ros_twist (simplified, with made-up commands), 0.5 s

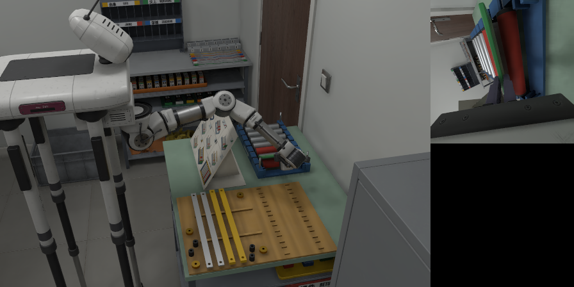R 843 73 95, -1 86 -52, 0 -52 -86, 8. Base. Camera 293 -1411 1169, 15 83 -54, 98 -18 -2

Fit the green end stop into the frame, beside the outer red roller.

twist: {linear: {x: -0.001, y: -0.007, z: 0.076}, angular: {x: -0.57, y: 0.05, z: 0.03}}
gripper: {position: 0.000}
cmd_vel: {linear: {x: 0.000, y: 0.000}, angular: {z: 0.000}}
